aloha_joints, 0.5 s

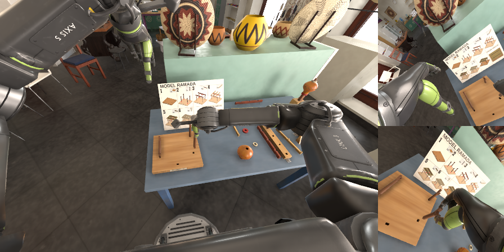R joints 81 37 -93 117 -137 81 -96, 476 -95 950, 0 -1 -100, 100 1 0, 9, tips 15 31 124, 15 64 125, 7 45 62, -10 43 56, -21 39 53. L joints 106 22 -71 88 -110 100 -118, 533 58 1236, 0 0 -100, -100 0 0, 96, tips 15 12 123, 21 -106 124, 4 -106 125, -13 -107 122, -28 -104 102. Torso joints 454. Base. Head -8 48. Camera 103 -12 1422, 66 -9 -74, -14 -99 0
[1.856, 0.377, -1.237, 1.538, -1.918, 1.746, -2.068, 1.00, 0.015, 0.012, 0.123, 0.021, -0.106, 0.124, 0.004, -0.106, 0.125, -0.013, -0.107, 0.122, -0.028, -0.104, 0.102, 1.418, 0.645, -1.621, 2.042, -2.388, 1.418, -1.673, 0.09, 0.015, 0.031, 0.124, 0.015, 0.064, 0.125, 0.007, 0.045, 0.062, -0.010, 0.043, 0.056, -0.021, 0.039, 0.053, 0.454, 0.000, 0.000, 0.000, -0.140, 0.832]

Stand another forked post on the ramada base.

[1.856, 0.377, -1.237, 1.538, -1.918, 1.745, -2.068, 1.00, 0.015, 0.012, 0.123, 0.021, -0.106, 0.124, 0.004, -0.106, 0.125, -0.013, -0.107, 0.122, -0.028, -0.104, 0.102, 1.369, 0.633, -1.653, 2.059, -2.464, 1.405, -1.627, 0.00, 0.017, 0.047, 0.119, 0.018, 0.049, 0.120, 0.007, 0.044, 0.063, -0.010, 0.043, 0.055, -0.020, 0.039, 0.053, 0.454, 0.000, 0.000, 0.000, -0.140, 0.832]
